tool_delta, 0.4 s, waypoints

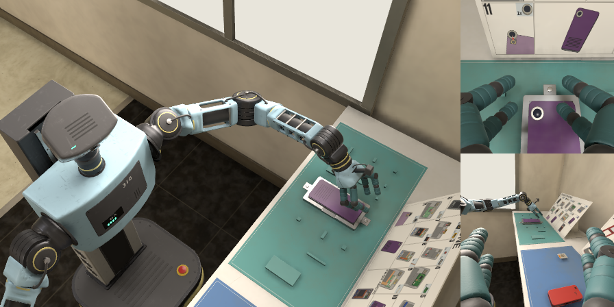R -304 1001 212, 79 7 61, 61 -10 -78, 112, tips 19 -66 131, 19 66 131, -19 66 131, -19 -66 131. L 356 1223 681, 56 71 -43, -61 0 -79, 52, tips 19 36 128, 19 -33 127, -19 -32 127, -19 32 126. Base. Camera 1290, -2 82 57, 100 3 0

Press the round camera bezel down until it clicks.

R500500500500500500500 L515495420500500500519t500507502i500489502m500488503r500512503 B500500500
